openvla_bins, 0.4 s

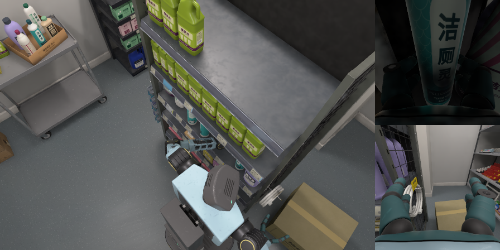R 470 538 1455, 77 -57 28, 64 67 -38, 112, tips 19 -67 131, 19 67 130, -19 67 130, -19 -67 131. L 404 43 1732, 94 -30 14, 33 82 -46, 55, tips 18 36 131, 19 -35 131, -19 -35 131, -19 36 131. Base. Camera 1655, -3 -48 -88

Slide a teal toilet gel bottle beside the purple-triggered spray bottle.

128 128 128 128 128 128 255 128 128 128 128 128 128 128 128 128 128 128 128 109 142 123 127 126 123 91 128 128 128 128 128 128 128 128 128 128 128 128 128 128 128
